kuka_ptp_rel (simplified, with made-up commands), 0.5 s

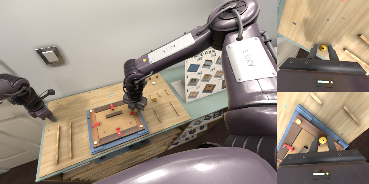R joints 110 27 -128 111 -57 7 -145, 430 -122 75, 0 0 -100, -72 -70 0, 28. L joints 93 39 -122 67 -63 14 60, 574 330 28, 0 0 -100, -87 -50 0, 36. Torso joints 817. Base. Camera 128 -25 632, 58 -22 -78, -35 -94 0

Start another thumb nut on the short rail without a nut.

R: PTP_REL {A1 -0.03, A2 -0.07, A3 0.05, A4 -0.01, A5 -0.02, A6 0.00, A7 0.07}
R: GRIP(0.3)
L: PTP_REL {A1 -0.02, A2 -0.08, A3 0.02, A4 -0.06, A5 -0.01, A6 0.01, A7 0.03}
L: GRIP(0.0)
